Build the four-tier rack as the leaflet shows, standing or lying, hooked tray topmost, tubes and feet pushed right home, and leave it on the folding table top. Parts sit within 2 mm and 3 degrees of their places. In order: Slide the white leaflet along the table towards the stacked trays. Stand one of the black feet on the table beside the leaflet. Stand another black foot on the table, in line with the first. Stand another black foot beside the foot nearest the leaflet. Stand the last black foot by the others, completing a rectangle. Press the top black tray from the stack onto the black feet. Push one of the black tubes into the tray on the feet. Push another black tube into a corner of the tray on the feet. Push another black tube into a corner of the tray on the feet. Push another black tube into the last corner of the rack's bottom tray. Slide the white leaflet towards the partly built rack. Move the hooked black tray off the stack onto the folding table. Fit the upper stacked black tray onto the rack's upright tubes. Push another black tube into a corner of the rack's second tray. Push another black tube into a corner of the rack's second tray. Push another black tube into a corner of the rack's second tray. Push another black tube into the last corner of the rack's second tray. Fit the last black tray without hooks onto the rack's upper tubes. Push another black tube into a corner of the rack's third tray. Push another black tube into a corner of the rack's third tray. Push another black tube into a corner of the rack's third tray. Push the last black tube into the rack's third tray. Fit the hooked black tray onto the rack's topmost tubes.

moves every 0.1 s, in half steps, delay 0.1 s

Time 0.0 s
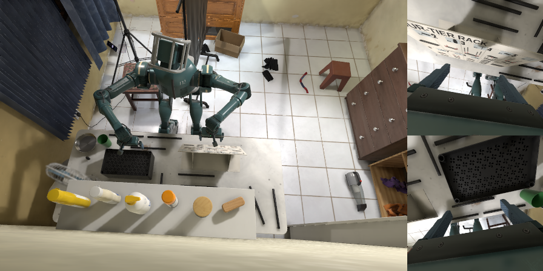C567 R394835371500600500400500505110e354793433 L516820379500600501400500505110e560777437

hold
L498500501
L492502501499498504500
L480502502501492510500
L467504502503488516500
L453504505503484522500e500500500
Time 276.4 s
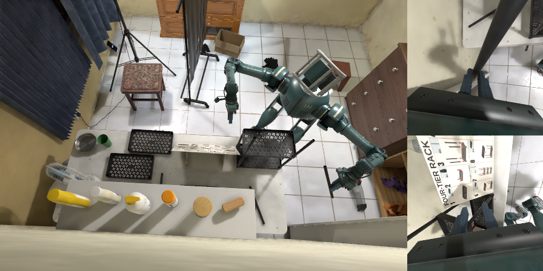C567 R545818410503586449495551586032e551802505 L679815305461585465522545587013e754812352

hold
hold
hold
B500499501
B501497503
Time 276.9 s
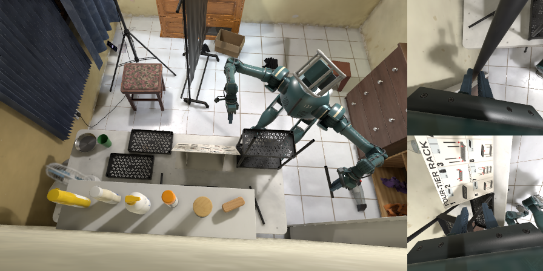C567 R545818410504586449496551586032e551803505 L679814305461585466521545587013e754812352

B501494505
B501492507
B502491509
B502489511
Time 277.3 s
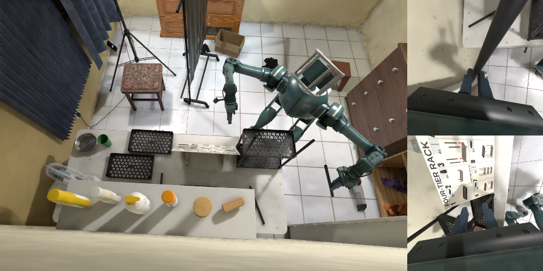C567 R543818409504586449494551586032e548802504 L679814307461585465519545587013e754812354

B502486512
B503484514
B504483516
B504481518
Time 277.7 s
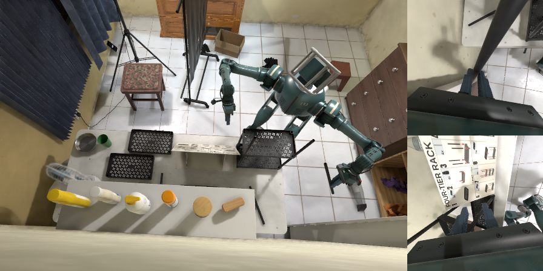C567 R540818407506586449491552585032e542802503 L680814310463585464516545588013e753812361

B504479520
B504477522
B505475523
B505473524
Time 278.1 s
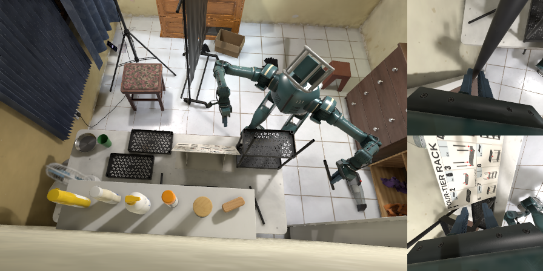C567 R536818403510586449485551584032e532802499 L682814316465585461510545589013e751812370

B506472526
B506471528
B506470529
B506468530
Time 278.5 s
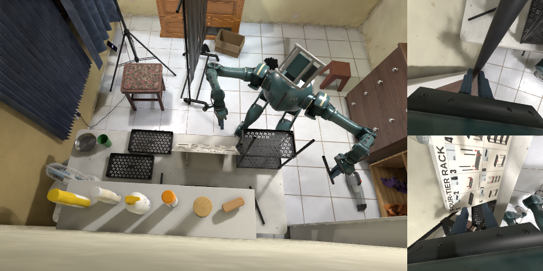C567 R530818399514586450478551583032e518802494 L683815323468585459503545589013e747812383

B507467531
B507466532
B507464533
B508463534
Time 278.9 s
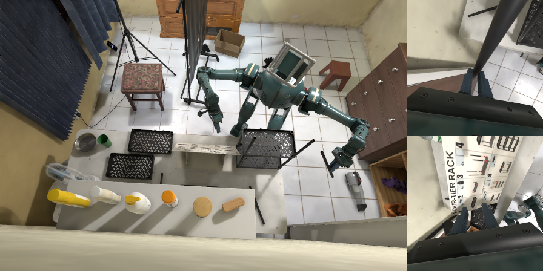C567 R524818393518586452470551581032e503802486 L683815332472585456494545589013e742812398

B508463535
B508462536
B508461536
B508461537
